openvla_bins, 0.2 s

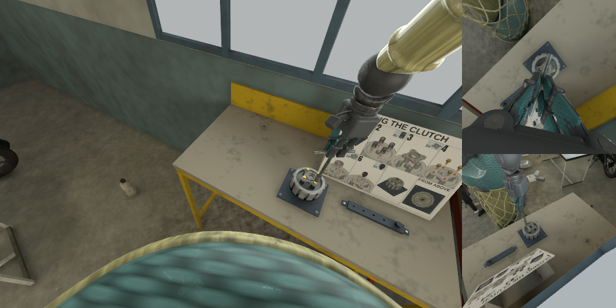R 301 -12 567, -1 64 77, -4 -77 63, 8. Base. Camera 729, 0 -63 -77

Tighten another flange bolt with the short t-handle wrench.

128 127 127 128 77 65 1 128 128 128
